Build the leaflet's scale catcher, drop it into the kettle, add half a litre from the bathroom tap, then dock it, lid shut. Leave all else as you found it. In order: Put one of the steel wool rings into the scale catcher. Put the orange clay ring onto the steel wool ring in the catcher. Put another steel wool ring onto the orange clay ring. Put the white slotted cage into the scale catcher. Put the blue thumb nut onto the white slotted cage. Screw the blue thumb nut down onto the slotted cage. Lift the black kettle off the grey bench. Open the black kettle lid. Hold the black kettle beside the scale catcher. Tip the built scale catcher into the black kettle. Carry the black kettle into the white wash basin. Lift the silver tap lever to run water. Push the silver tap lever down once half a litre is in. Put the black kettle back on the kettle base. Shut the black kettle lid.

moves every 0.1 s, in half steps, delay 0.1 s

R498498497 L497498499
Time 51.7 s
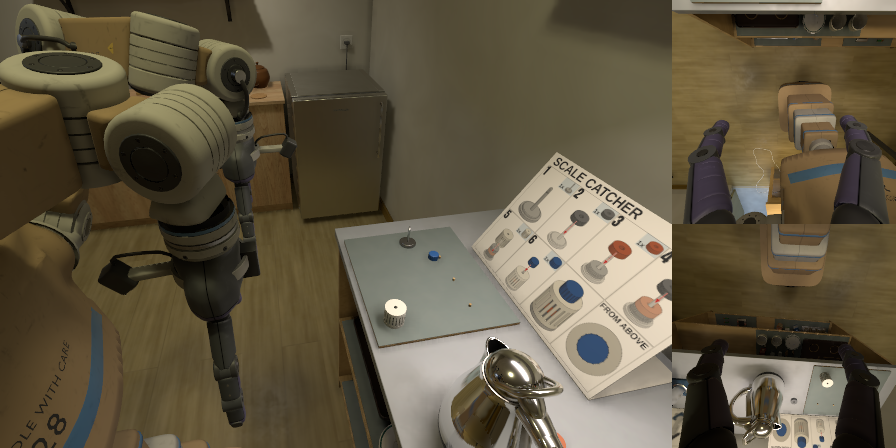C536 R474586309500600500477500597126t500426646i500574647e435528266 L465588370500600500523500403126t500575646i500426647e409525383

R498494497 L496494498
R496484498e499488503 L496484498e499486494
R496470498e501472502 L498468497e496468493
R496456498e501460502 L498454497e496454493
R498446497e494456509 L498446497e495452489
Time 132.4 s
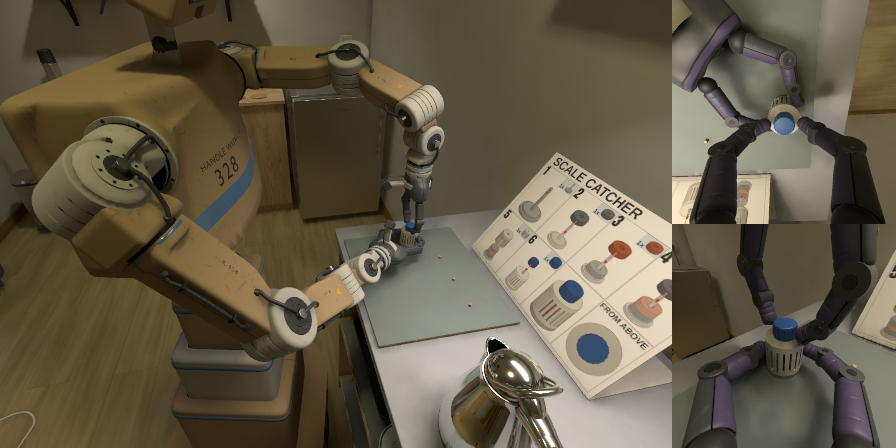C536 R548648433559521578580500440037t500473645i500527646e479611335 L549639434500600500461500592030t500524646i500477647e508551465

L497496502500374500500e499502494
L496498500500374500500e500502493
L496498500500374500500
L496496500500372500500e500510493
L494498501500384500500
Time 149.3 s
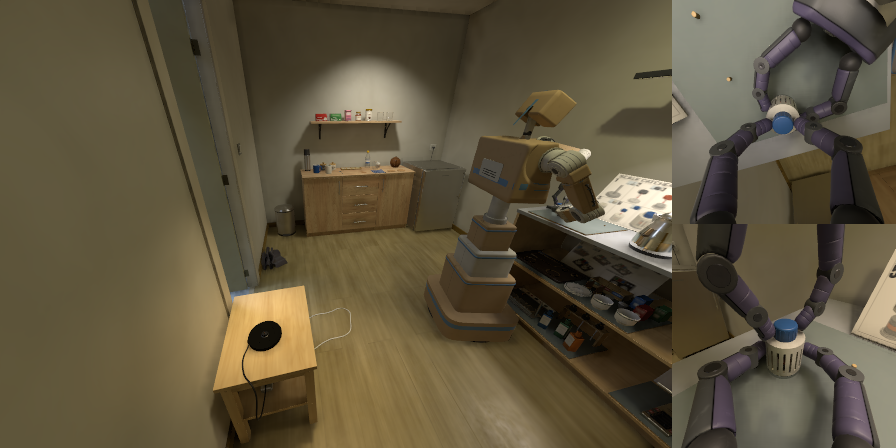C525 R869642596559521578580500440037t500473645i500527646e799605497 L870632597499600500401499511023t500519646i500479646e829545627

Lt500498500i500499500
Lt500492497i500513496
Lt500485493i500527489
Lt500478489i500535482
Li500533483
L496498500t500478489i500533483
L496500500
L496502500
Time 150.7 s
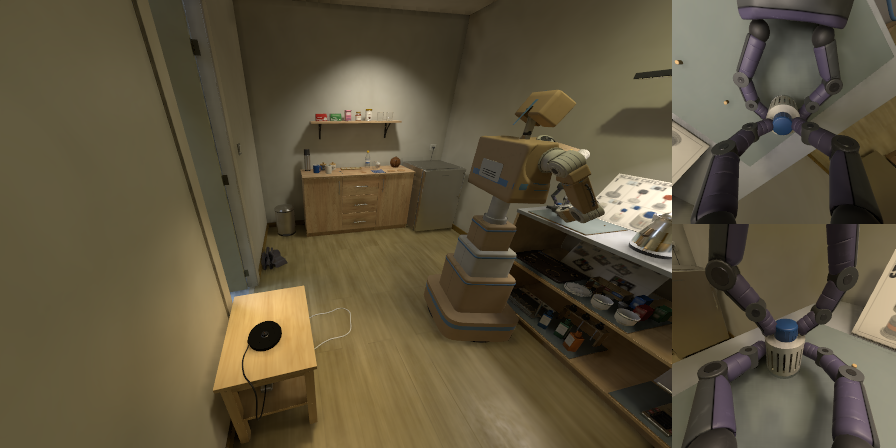C525 R869642596559521578580500440037t500473645i500527646e799605497 L870633597500600500426500568018t500516645i500481646e828542628

L496502500500624500500e499494494
L495502499500624500500
L495502499500624500500e498508492
L495502499500626500500
L495502499498626501500e501510497
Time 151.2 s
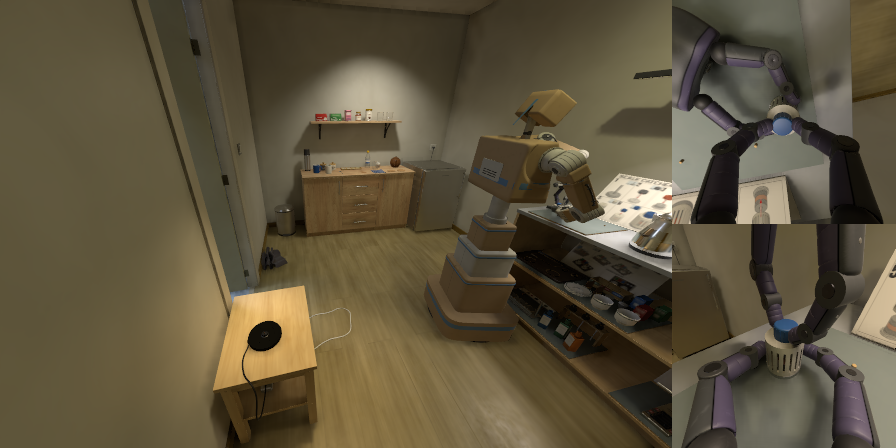C525 R869642596559521578580500440037t500473645i500527646e799605497 L870633597500600500525500597018t500516645i500482646e828540627

L493502500501622502500e503510493
L493502500500624500500e500510496
L493502500500622500500e499506494
L494502501500622500500e501508497
L494502501500622500500
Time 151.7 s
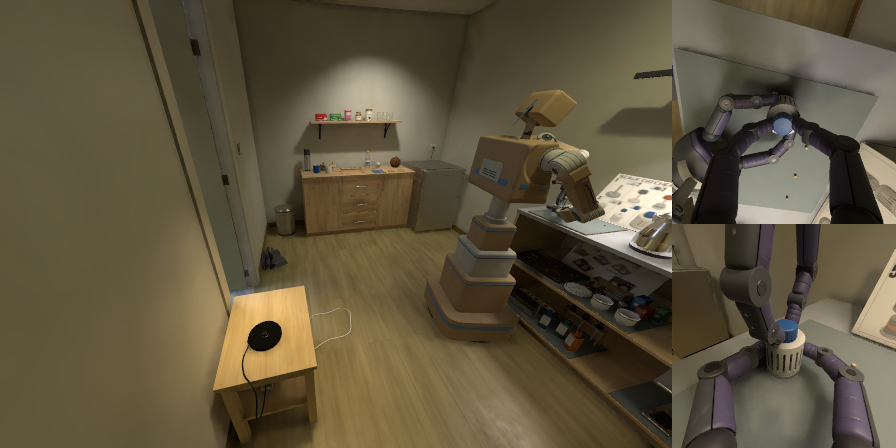C525 R869642596559521578580500440037t500473645i500527646e799605497 L870633597500600500597500525018t500516645i500482646e828540627

L494502501500626500500e500504496
L493502500501624502500e501510490
L492504502500614500500e501514497
Re502498503 L492502502500576500500e501510497
L493502504500534500500
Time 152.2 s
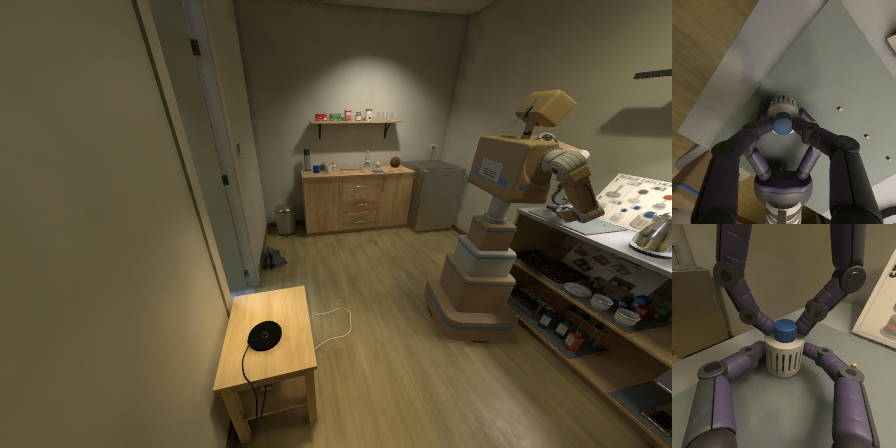C525 R869642596559521578580500440037t500473646i500526646e799604498 L870633597500600500571500430018t500516645i500482646e828540627

hold
hold
L494502501501530502500
L494502501501560502500e502506492
L493502500500574500500
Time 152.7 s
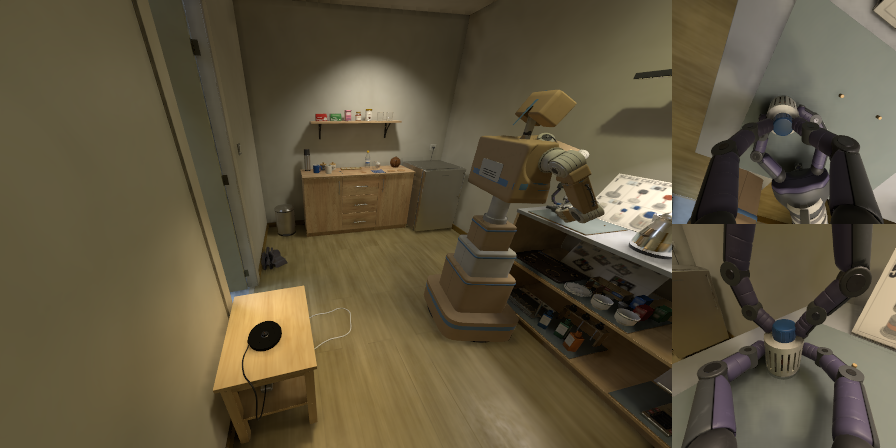C525 R869642596559521578580500440037t500472646i500526646e799605497 L870633597500600500557500418018t500516645i500482646e828540627

L494502501500570500500e501506497
Ri500478493 L491502501500548500500
hold
L491502501499506503500
hold
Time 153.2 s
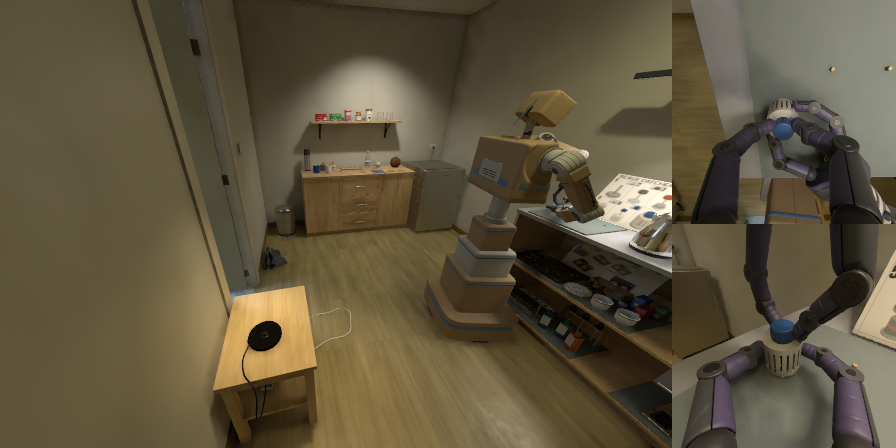C525 R869641596559521578580500440037t500472646i500525645e799605497 L870633597501600500521500402015t500515644i500484645e828540627

hold
Rt500514496i500484496 L491498501t500484493i500524489
Rt500505499i500494499 L491494501t500495498i500509497
Rt500499500i500501500 Lt500501500i500499500
R497498495t500497500i500503500 L491492501t500503500i500497500
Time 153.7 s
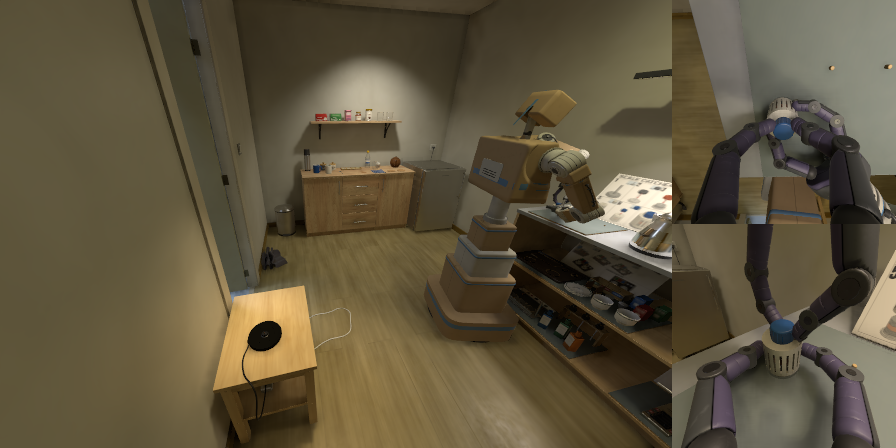C525 R869641596559521578580500440039t500470646i500525645e799605497 L870633597500600500520500402017t500517645i500483646e828540627

R478490471t500496500i500505500 L494470501t500504500i500496500
R459480440t500484500i500519501 L497446502t500515500i500487500
R452472417t500473499i500529501 L497430499t500515501
R456464408500504500500t500467500i500536501e478486399 L495432499t500510501i500491501
R463458403498510504500t500475500i500530500 L496456500
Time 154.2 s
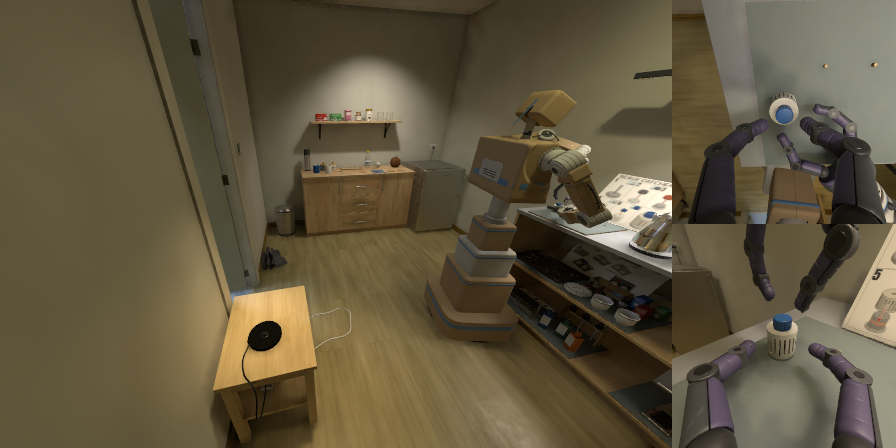C525 R861637583559521578580500439084t500447646i500548647e794604478 L870622597500600500520500402045t500532646i500470646e827531628

R472454403497518507500i500520499
R477452400495522508500t500494500
R476452398495522508500t500495500 L497498502
R475452396497522507500t500497500e462462422
R476454398496522505500e464458428
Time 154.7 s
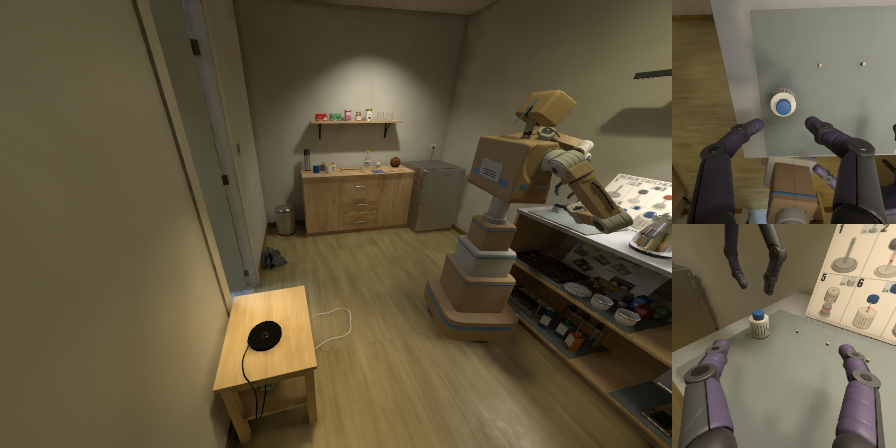C525 R855626557569528566569502427126t500425646i500574646e785597456 L869619597499600500520500402048t500533646i500468647e826530628

R482458396496522505500t500501500e461454432
R486464396497524507500e459450436
R495470391497524507500
R501480390496524505500
R507488388496524505500
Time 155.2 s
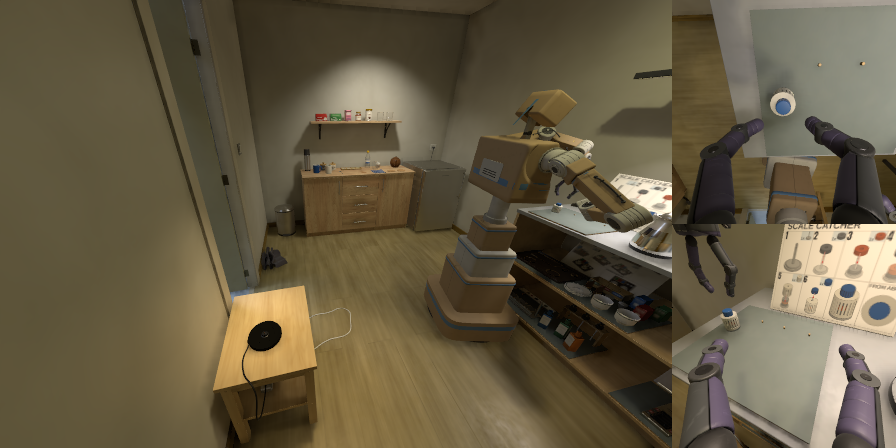C525 R852618529579534550553503415126t500425646i500574646e774584440 L869619597499600500520500402048t500533646i500468647e826530628

R512492392496524505500
R514494388496524505500
R515498390496524505500
R515498390496524505500
R516496395496524505500
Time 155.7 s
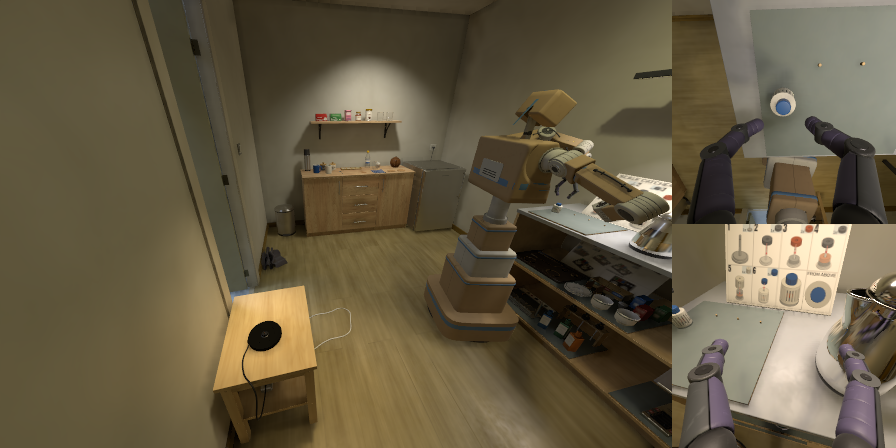C525 R855617500586539532534502406126t500426646i500574646e765570431 L869619597499600500520500402048t500533646i500468647e826530628

R515498390495524503500
R520496397497522502500
R540496427497518502500
R555496464497514502500
R543496490498508501500 L498498504
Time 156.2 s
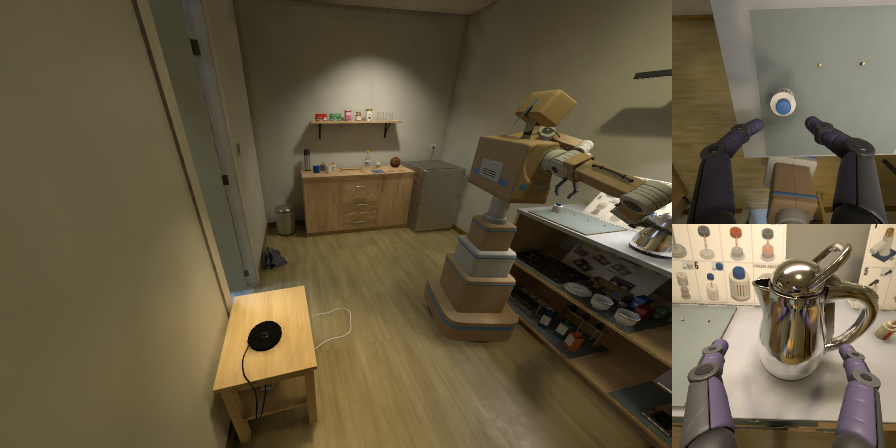C525 R863617476589542515517500401126t500426646i500574646e763564429 L869619597499600500520500402048t500533646i500468647e826530628

hold
hold
R495496503
hold
hold
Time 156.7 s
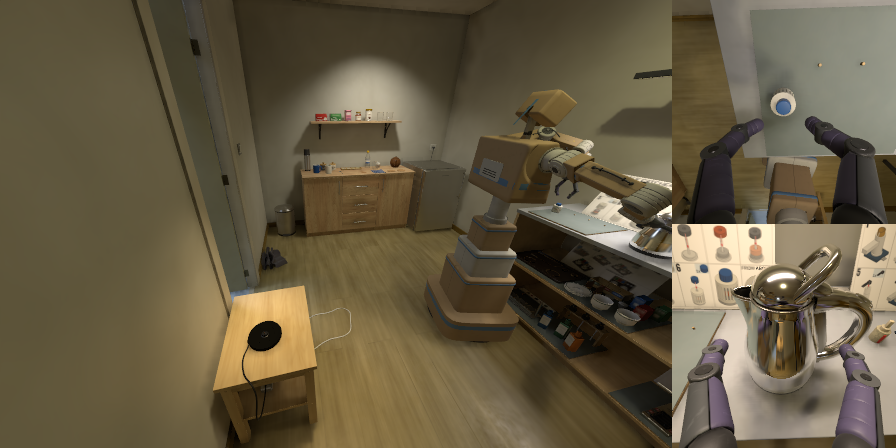C525 R867617475590543513514500401126t500426646i500574646e764565430 L869619597499600500520500402048t500533646i500468647e826530628

R499498505 L498498504
R497498507 L498498504
L498498504
hold
hold
R525496506500498500500
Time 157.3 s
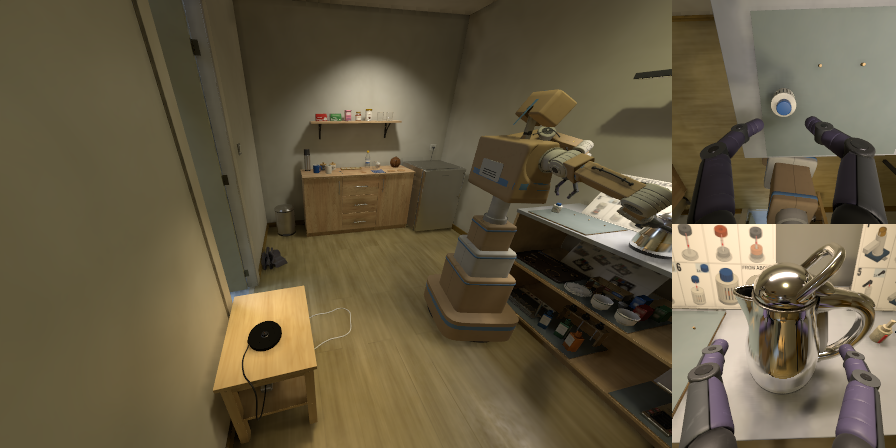C525 R867617475590543513514500401126t500426646i500574646e764565430 L870619597499600500520500402048t500533646i500468647e826530628

R551494511500496500500e541516513
R566494512500496500500
R563494511500496500500
R545496508
R526496508
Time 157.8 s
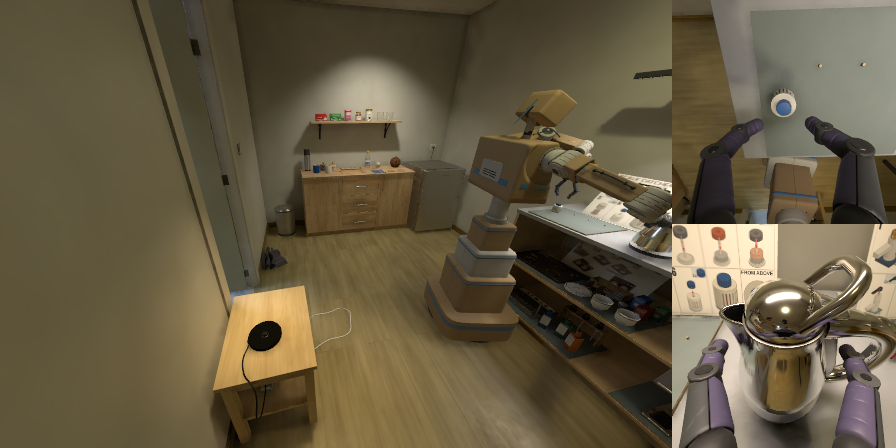C525 R880617477589542516517500402126t500426646i500574646e774570434 L870619597499600500520500402048t500533646i500468647e826530628

R512494504
hold
hold
hold
Rt500505499i500494500
hold
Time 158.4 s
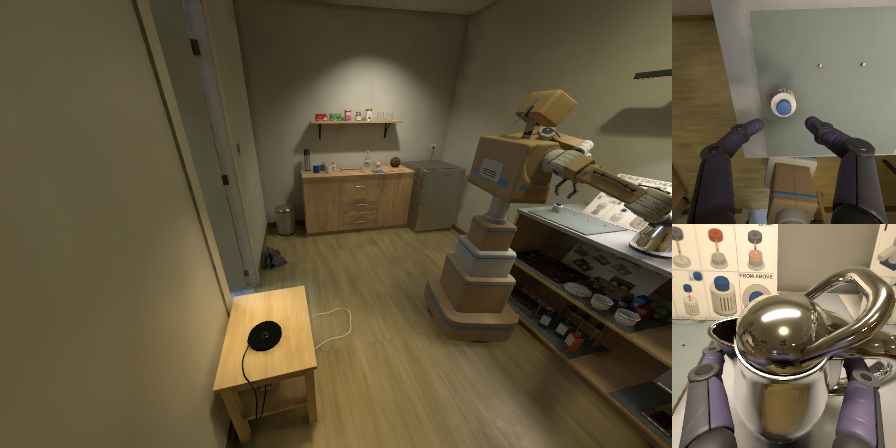C525 R883617477589543516517500402126t500427646i500573647e775570434 L870619597499600500520500402048t500533646i500468647e826530628

Rt500504500i500499500
Rt500504500i500502500
Rt500504500
hold
Rt500503500
hold
Rt500502500
hold
Rt500501500
Rt500501500
Rt500502501i500491503
Rt500515503i500470506
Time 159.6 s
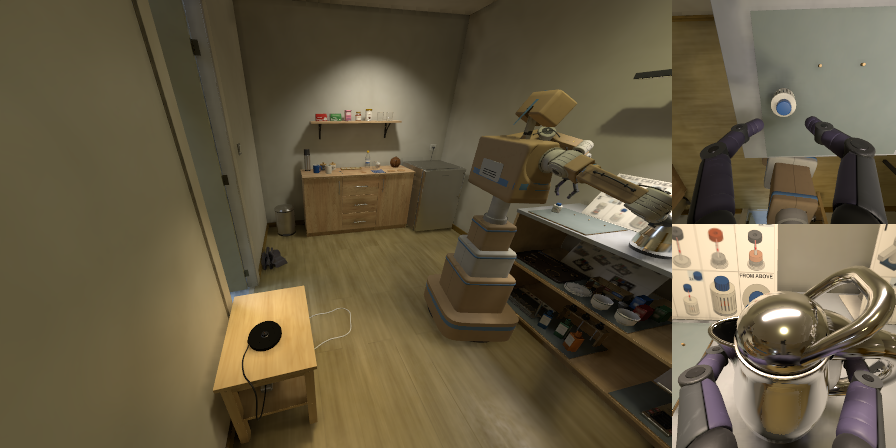C525 R883617478589543516517500402118t500437646i500572647e775570434 L870619597499600500520500402048t500533646i500468647e826530628

Rt500528502i500451504
Rt500533501i500448501
Rt500534500i500450500
Ri500452500
Rt500533500
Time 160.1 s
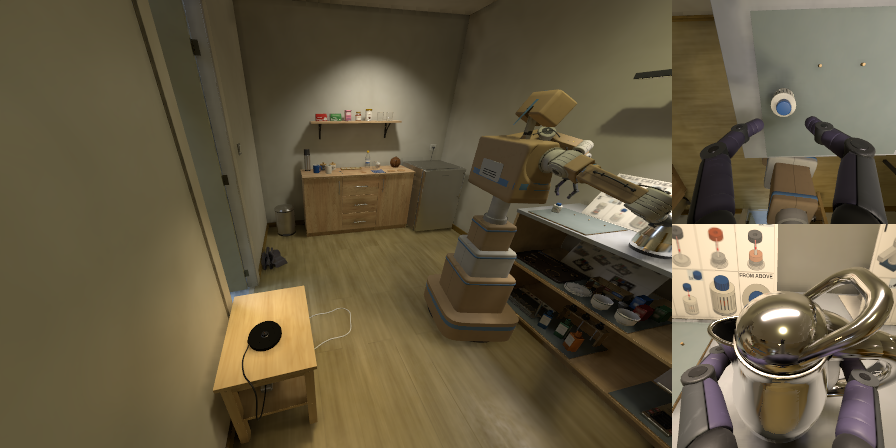C525 R883617478589543516518500402108t500439647i500564647e775570434 L870619597499600500520500402048t500533646i500468647e826530628

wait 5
R497492502
R497482502
R498466504502500499500
R498448508
R493444519500494500500
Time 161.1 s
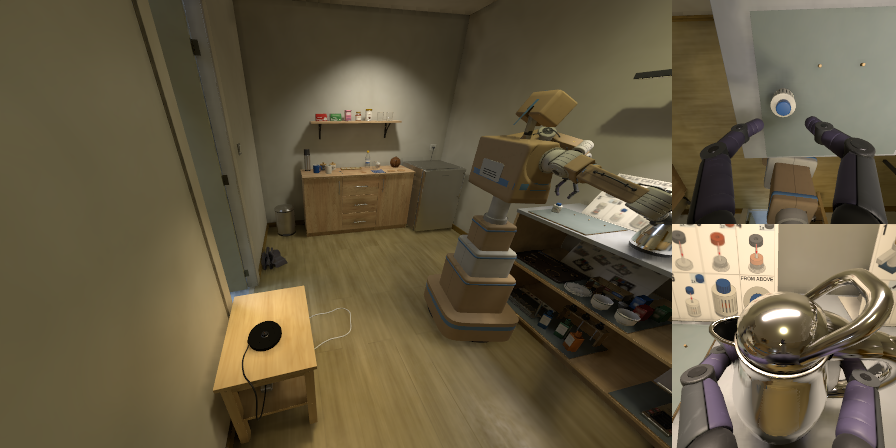C525 R883612478589542516518500402108t500439647i500564647e775568433 L870619597499600500520500402048t500533646i500468647e826530628

R487448536500486500500
R480460556500476500500e503500501
R472476578499466498500e505508504
R468490590499462498500e511510507
R469492596500460500500e520508509
